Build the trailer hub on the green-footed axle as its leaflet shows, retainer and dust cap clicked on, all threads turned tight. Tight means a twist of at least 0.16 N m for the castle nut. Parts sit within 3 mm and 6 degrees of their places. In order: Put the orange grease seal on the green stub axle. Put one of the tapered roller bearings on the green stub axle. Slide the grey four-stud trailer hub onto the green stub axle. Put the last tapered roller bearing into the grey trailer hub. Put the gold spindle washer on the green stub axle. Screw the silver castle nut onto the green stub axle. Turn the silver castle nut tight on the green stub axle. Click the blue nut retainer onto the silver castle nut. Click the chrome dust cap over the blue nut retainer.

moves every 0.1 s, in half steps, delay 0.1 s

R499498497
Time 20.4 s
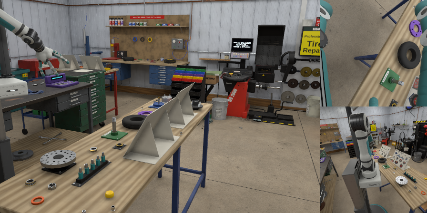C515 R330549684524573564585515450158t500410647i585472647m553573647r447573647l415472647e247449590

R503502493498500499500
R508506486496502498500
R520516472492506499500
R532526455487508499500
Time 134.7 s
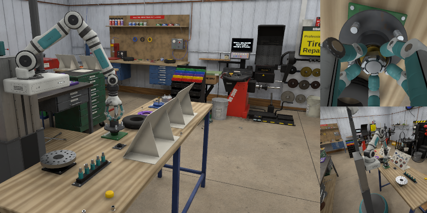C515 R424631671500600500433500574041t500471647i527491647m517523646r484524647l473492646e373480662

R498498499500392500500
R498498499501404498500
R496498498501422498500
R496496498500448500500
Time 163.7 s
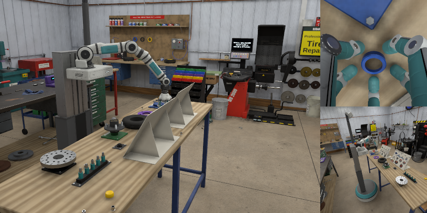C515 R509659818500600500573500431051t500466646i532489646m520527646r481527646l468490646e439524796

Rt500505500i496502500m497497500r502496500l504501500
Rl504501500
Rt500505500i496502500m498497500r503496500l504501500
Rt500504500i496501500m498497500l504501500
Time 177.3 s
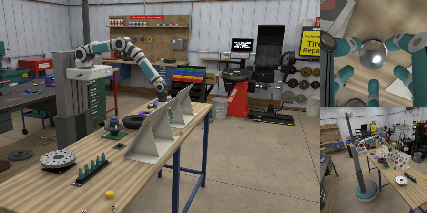C515 R506648696506600496577498564063t500460646i538488646m524532646r477532647l462488647e433519732

R503524497505520504500
R503524499505518504500
R501522498505518504500
R501516498503516503500
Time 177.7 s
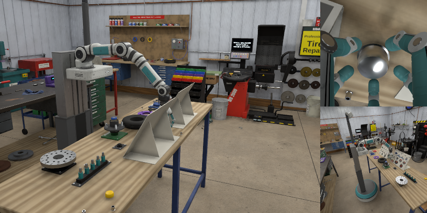C515 R507654696502600499586499552063t500460646i538488646m524532646r477532647l462488647e434528731

R501512498501512503500
hold
R497500501
hold
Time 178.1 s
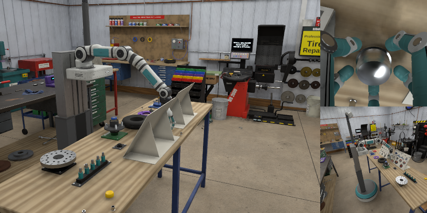C515 R508656696500600500589500545063t500460646i538488646m524532646r477532647l462488647e435531731

hold
Rt500501500i500500501m499499500r501498500l502501500
Rt500504500i497501501m497497500r503496500l505502500
Ri496502500l505502500
Rt500504500i495502500m497497500r503496500l505502500
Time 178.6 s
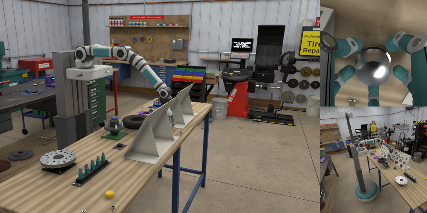C515 R508656696500600500589500546056t500464646i535489647m521530646r479529647l466489647e435531731

Rt500504500i495502500m497497500r503496500l505502500
Rt500504500i495501500m498497500r503496500l505502500
Rt500504500i495502500m498496500r503496500l506502500
Rt500504501i495502500m498496501r503496500l506502500
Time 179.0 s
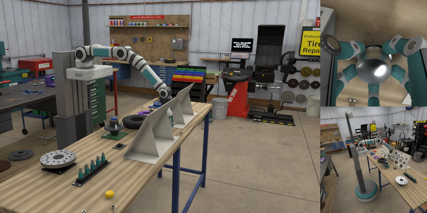C515 R508656696500600500589500546048t500468646i531490647m519527646r482526647l471491647e435531731

Rt500504501i499500500m497496501r500499500l501500500
Rt500502499i495502498m498497499r503496498l505501498
Rt500508496i486504494m492490494r508489494l514504493
Rt500514492i479507489m488483489r513482489l523507488
R498496499t500516492i476508488m486481488r514480488l524508487
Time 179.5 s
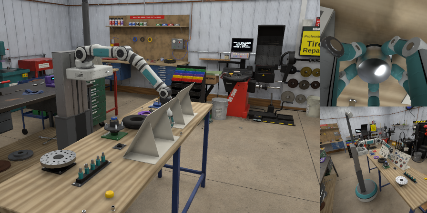C515 R508656696500600500589500546044t500470646i529490647m518525647r483524646l472491647e435531731

R496488500501496498500t500515493r514481489
R493478501500490496500l523508488
R487474505495484491500i478508489m487482489
R481472509491476485500
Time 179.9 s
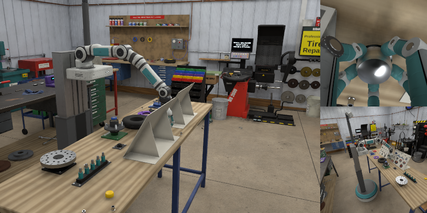C515 R507654696502600499587498550043t500471646i529490646m518525646r483524646l473491646e434524731

R475472513488472482500
R471474514487472479500
R468476510486476481500
R465474505487480484500
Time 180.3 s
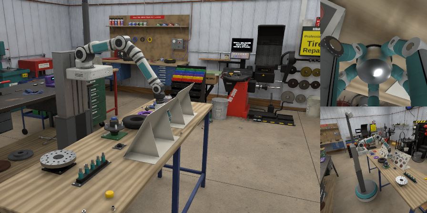C515 R502649699517598492574493567043t500471646i529490646m518525646r483524646l473491646e431508733

R461472499488484487500
R457472493491490490500
R453470487494494493500
R449466483495498496500
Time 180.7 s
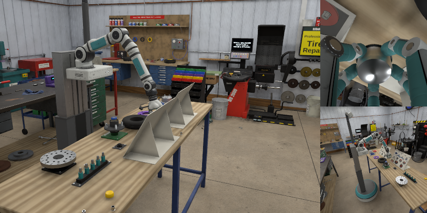C515 R493642698528595486566492575043t500471646i529490646m518525646r483523646l473491646e425497733

R442462478494500498500
R433458473494502498500
R425454467496502500500
R416452461497504503500
